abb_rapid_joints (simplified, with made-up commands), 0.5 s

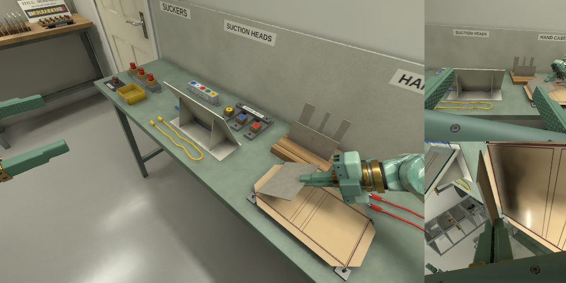R joints 39 47 -40 99 120 -71 -115, 479 -147 102, 12 82 -55, -31 -50 -81, 1. L joints -29 33 62 144 -84 64 -61, 324 338 326, 81 -59 -7, -59 -79 -17, 110. Torso joints 361. Base. Camera 137 18 540, 69 16 -71, 22 -97 0
T_ROB_R: MoveAbsJ [39.0,46.9,-40.3,98.9,120.4,-71.0,-114.9], v10, fine, tool0;
T_ROB_R: g_MoveTo 1.4;
T_ROB_L: MoveAbsJ [-29.1,32.5,62.1,143.9,-84.2,63.8,-61.5], v10, fine, tool0;
T_ROB_L: g_MoveTo 110.0;
Set_torso [360.8];
Set_base [0.0,0.0,0.0];

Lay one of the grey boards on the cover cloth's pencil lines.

T_ROB_R: MoveAbsJ [38.0,46.0,-40.6,97.7,118.8,-70.0,-115.5], v30, fine, tool0;
T_ROB_R: g_MoveTo 0.0;
Set_base [0.1,-0.1,0.0];
